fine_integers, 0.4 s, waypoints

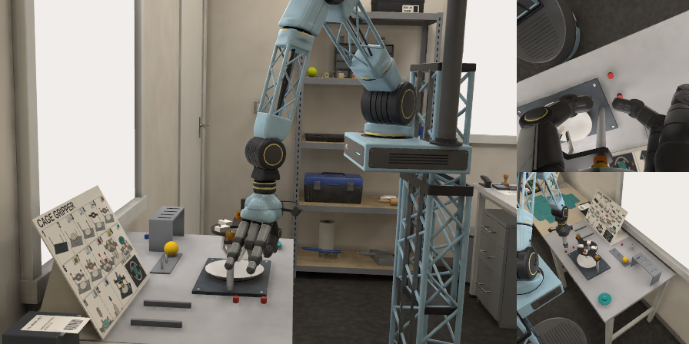R 454 372 113, -1 -1 -100, 48 88 -1, 29, tips 0 -27 158, 30 123 159, 0 25 160, -30 123 159. Base. Camera 515 1873 574, -3 -99 -15, -100 2 3
45425,37151,11251,-7815,-30380,114,2943,0,-2735,15756,3034,12279,15876,0,2538,15994,-3034,12269,15885,0,0,0

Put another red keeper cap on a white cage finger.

45135,39594,3665,-11791,-29134,-82,2948,0,-2773,15794,3034,12528,15634,0,2512,15982,-3034,12520,15641,-8,3,6
